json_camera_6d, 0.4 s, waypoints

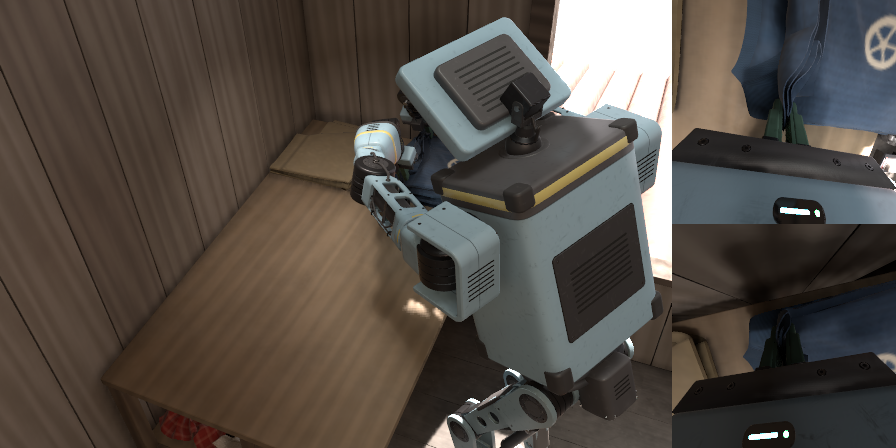R 282 -278 2255, 31 48 82, 89 16 -43, 7. L 195 -141 2115, 30 50 81, 89 17 -43, 7. Base. Camera 1402, -8 -74 -67
{"right": {"position": [0.282, -0.278, 2.255], "rotation": [0.340, -0.863, 0.375, 0.889, 0.164, -0.428], "gripper": 0.007}, "left": {"position": [0.195, -0.141, 2.115], "rotation": [0.354, -0.847, 0.396, 0.885, 0.167, -0.435], "gripper": 0.007}, "base": [0.000, 0.000, 0.000]}

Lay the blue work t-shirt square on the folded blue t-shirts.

{"right": {"position": [0.282, -0.278, 2.256], "rotation": [0.338, -0.863, 0.375, 0.889, 0.163, -0.427], "gripper": 0.045}, "left": {"position": [0.195, -0.140, 2.115], "rotation": [0.353, -0.847, 0.398, 0.886, 0.166, -0.433], "gripper": 0.045}, "base": [0.000, 0.000, 0.000]}
